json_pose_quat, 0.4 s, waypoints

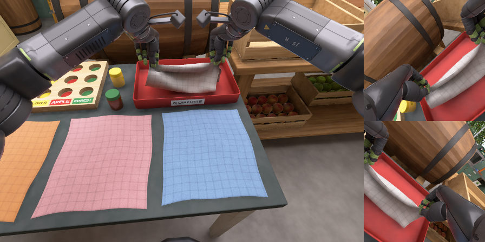R 674 -145 107, 0 0 -100, 99 16 0, 0, tips 15 41 125, 22 52 126, 2 49 126, -13 46 122, -28 49 109. L 670 57 108, 0 0 -100, -99 12 0, 0, tips 15 -40 124, 22 -51 126, 4 -50 125, -13 -47 121, -28 -49 109. Base. Head -3 42. Camera 156 -5 443, 62 -4 -78, -5 -100 1
{"right": {"position": [0.674, -0.145, 0.107], "rotation": [0.001, -0.647, -0.763, -0.001], "gripper": 0.000, "thumb": [0.015, 0.041, 0.125], "index": [0.022, 0.052, 0.126], "middle": [0.002, 0.049, 0.126], "ring": [-0.013, 0.046, 0.122], "little": [-0.028, 0.049, 0.109]}, "left": {"position": [0.670, 0.057, 0.108], "rotation": [0.002, -0.665, 0.747, 0.001], "gripper": 0.000, "thumb": [0.015, -0.040, 0.124], "index": [0.022, -0.051, 0.126], "middle": [0.004, -0.050, 0.125], "ring": [-0.013, -0.047, 0.121], "little": [-0.028, -0.049, 0.109]}, "base": [0.000, 0.000, 0.000], "head": [-0.052, 0.734]}

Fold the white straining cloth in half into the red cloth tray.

{"right": {"position": [0.674, -0.145, 0.144], "thumb": [0.020, 0.074, 0.107], "index": [0.019, 0.033, 0.117], "middle": [0.005, 0.039, 0.120]}, "left": {"position": [0.668, 0.057, 0.145], "thumb": [0.019, -0.072, 0.108], "index": [0.019, -0.032, 0.117], "middle": [0.005, -0.042, 0.120], "little": [-0.028, -0.050, 0.109]}}
